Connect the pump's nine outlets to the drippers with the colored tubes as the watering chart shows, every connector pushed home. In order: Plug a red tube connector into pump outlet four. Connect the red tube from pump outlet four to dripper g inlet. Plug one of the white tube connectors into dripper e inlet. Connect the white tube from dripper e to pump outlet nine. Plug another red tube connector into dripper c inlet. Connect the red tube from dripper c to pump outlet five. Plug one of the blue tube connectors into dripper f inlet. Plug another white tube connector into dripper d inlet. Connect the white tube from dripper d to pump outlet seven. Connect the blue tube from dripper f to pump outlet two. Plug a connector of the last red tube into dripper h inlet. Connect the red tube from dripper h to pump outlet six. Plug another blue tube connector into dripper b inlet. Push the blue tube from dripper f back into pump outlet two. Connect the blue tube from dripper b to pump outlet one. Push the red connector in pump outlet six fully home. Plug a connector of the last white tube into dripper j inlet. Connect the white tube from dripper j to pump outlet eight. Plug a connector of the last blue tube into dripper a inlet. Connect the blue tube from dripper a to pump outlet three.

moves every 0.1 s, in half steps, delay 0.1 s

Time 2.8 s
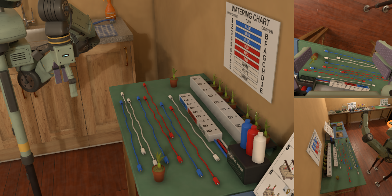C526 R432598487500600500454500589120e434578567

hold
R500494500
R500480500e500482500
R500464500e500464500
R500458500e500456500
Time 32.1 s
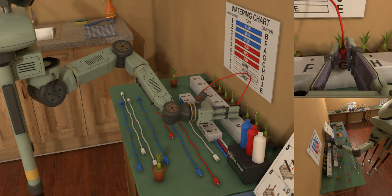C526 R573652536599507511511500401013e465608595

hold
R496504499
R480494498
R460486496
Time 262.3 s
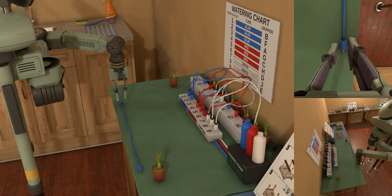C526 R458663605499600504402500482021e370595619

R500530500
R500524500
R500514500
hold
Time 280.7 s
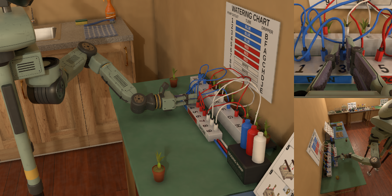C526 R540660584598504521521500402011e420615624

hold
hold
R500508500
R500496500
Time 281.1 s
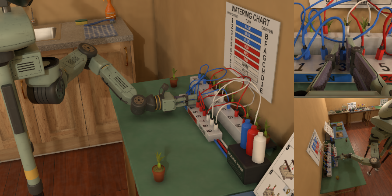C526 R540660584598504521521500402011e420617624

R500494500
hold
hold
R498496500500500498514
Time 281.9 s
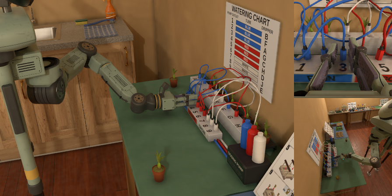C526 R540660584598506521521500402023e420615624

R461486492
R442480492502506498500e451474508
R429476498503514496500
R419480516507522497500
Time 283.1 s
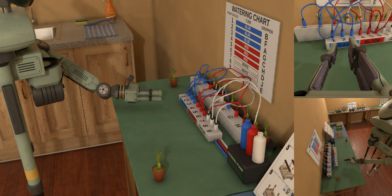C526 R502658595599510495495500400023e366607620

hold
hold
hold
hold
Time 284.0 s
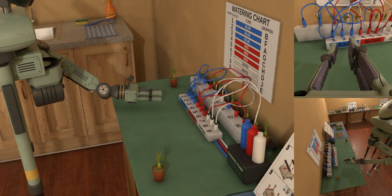C526 R502658595599510495495500400023e366607620

done
